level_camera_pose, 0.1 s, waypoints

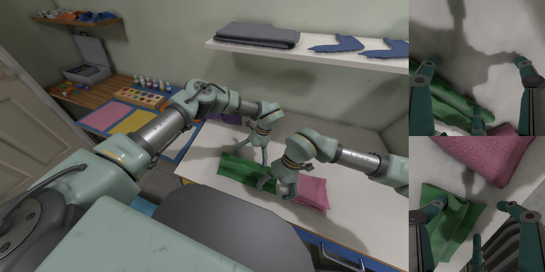R 272 539 211, -5 99 -13, -39 -13 -91, 97, tips 0 -68 147, 43 25 147, -45 26 147. L 238 555 388, 0 100 -1, 61 1 79, 142, tips 0 82 147, 71 -41 146, -72 -41 146. Base. Head 22 48. Camera 1322, 0 75 67, 100 0 0
R568635303495599487461487409097t500500500i500500500m500500500 L560639347500600499561501579142t500500500i500500500m500500500 B500500500 E500500

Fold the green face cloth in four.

R567635300495599487461486409098t500501500 L559639347500600500561500579142m503502502 E499500
